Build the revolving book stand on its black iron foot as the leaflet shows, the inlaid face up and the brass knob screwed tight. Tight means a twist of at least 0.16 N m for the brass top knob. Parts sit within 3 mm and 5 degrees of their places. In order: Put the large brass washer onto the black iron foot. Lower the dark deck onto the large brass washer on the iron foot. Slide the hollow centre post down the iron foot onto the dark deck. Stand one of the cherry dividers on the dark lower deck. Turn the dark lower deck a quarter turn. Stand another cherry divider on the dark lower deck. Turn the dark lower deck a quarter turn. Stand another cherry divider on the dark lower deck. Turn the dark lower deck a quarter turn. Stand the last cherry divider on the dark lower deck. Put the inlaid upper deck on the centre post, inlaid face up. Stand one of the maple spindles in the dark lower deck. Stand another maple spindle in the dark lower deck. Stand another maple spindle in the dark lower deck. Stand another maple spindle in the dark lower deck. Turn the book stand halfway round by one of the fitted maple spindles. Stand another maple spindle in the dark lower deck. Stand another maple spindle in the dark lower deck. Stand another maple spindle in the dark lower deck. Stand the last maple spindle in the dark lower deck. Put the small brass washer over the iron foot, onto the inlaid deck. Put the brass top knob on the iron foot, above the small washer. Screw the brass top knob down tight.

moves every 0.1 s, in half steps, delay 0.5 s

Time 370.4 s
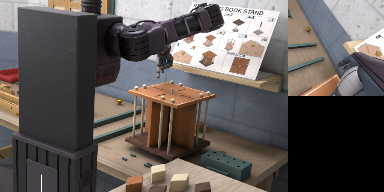C516 R529601695501600501523499597054t513493604i513583605m505537562r492534555l482533550e560534620

R596496437500496500500t500502500i501496499e524514406
R596508437t500498501i500499499e520526410
R594522437502498500500t500501499i500498499e516540417
R588540440502498500500i500501500e513550427
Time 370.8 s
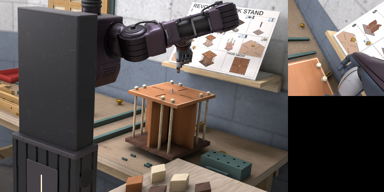C516 R548593684501600502522498598033t513507595i513569592m505537562r492534555l482533550e569532600

R584554442500498502500t500501499i500499500e510554435
R576568447t500503500i500496500m500500499r500500499l500500499e505544452
R569580453500498502500t500501499i500501500m501500500r500499500l501500500
R557590460t500502499m500500501
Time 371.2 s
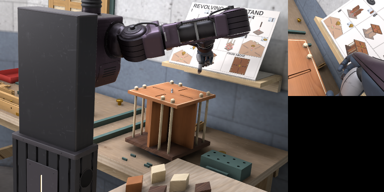C516 R567595672501600503520497598030t513509593i513566591m505537562r492534555l482533550e573537583

R548600469498498500500m500500501r500500501l500500501
R540606475498500500500
R533608486
R526612494498500500500
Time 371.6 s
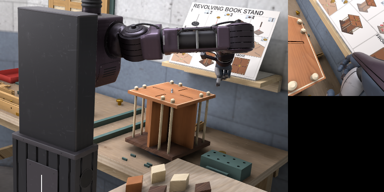C516 R583607661499600503519497598026t513512592i513564591m505537562r492534555l482533549e574546573

R518614503
R511616513
R506614524500500498500
R500610534498500498500
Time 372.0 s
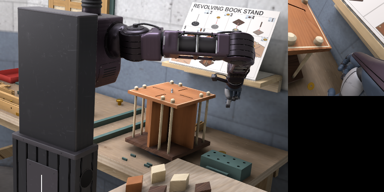C516 R591628656498600502518498598027t513512591i513567591m505537563r492534556l482533550e574554575

R497604542498498496500
R493592545
R493570539
R492544529
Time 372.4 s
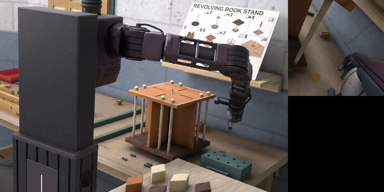C516 R595650658498600501518500598027t513512591i513567591m505537563r492534556l482533550e573568584

R493520517
hold
hold
hold
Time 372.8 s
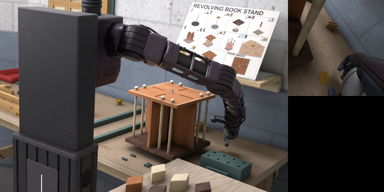C516 R595669665499600499517501599027t513512591i513567591m505537563r492534556l482533550e566585596

R498498500500498498500
hold
R498512504
R498526506502500498500
R496534506
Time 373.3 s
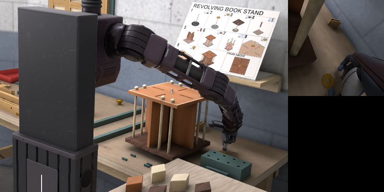C516 R594671667499600500517500599027t513512591i513567591m505537563r492534556l482533550e564588599

R496530502
R498518500
R498508498
Rt501505500i500496501
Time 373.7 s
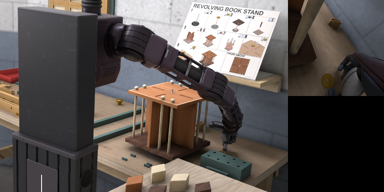C516 R594674668500600500516500599027t513512591i513567591m505537563r492534556l482533550e562591601

hold
Ri501495501
Ri500495500
hold
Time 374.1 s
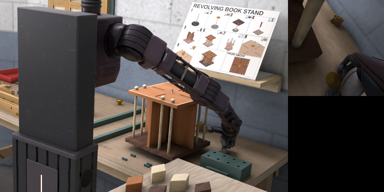C516 R594677669501600501516499599026t513513590i513567591m505537563r492534556l482533550e558595604

Ri500495501
Rt499496501i500496501
Ri500496501
Ri500496501
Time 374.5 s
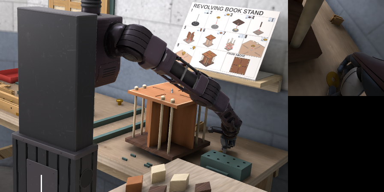C516 R594677669501600501516499599020t514517590i514563591m505537563r492534556l482533550e558595604

Ri501496501
Ri500496501
Ri500496501
Rt500499501i500500501
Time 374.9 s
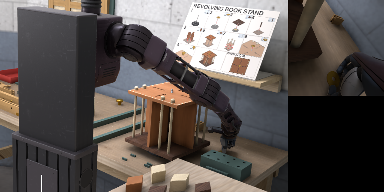C516 R594677669501600501516499599018t513516590i514559591m505537563r492534556l482533550e558595604

Rt500502500i500499500m500500499r500500499l500500499
Rt501504500i501497499m500500497r500500497l501500498
hold
Rm500500497l501500498
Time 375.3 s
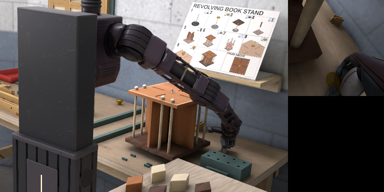C516 R594677669501600501516499599018t513515590i515555591m505537563r492534556l482533550e558595604

Ri500495499m500500497r500500498l500500498
hold
hold
R498496498m500500497r500500498l500500498
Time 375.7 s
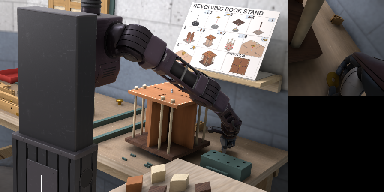C516 R594677669501600501516499599016t513517590i515556591m505537560r492534553l482533549e558595604

R498488498
R498478500
R498466498500498500500i501495498m500501499r500501498l500501499
R497446490500496500500e538446471
